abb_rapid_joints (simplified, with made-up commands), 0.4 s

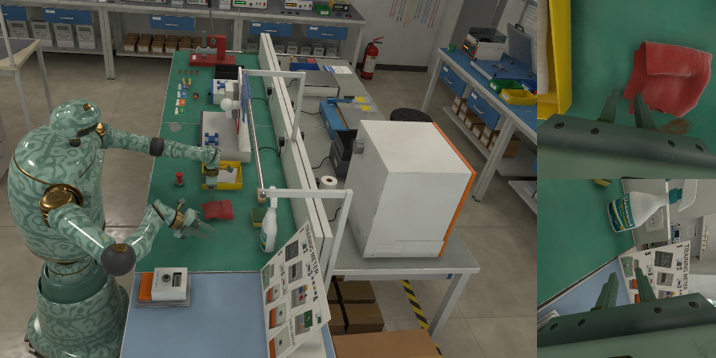R joints 104 52 -103 129 48 -89 30, 579 -198 969, 87 0 -50, 50 -2 87, 30. L joints 69 28 -50 78 104 -123 79, 592 197 829, 1 -12 -99, -1 -99 12, 27. Torso joints 246. Base. Camera 539 -1417 2107, 15 80 -58, 99 -12 9
T_ROB_R: MoveAbsJ [103.8,51.8,-103.1,129.2,48.1,-88.8,29.5], v10, fine, tool0;
T_ROB_R: g_MoveTo 30.1;
T_ROB_L: MoveAbsJ [68.9,27.8,-50.1,78.0,103.7,-122.8,78.6], v10, fine, tool0;
T_ROB_L: g_MoveTo 26.8;
Set_torso [246.0];
Set_base [0.0,0.0,0.0];

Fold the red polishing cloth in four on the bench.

T_ROB_L: MoveAbsJ [68.3,27.7,-50.1,77.9,102.6,-122.1,78.0], v20, fine, tool0;
T_ROB_L: g_MoveTo 26.2;
Set_base [-0.1,-0.1,0.0];
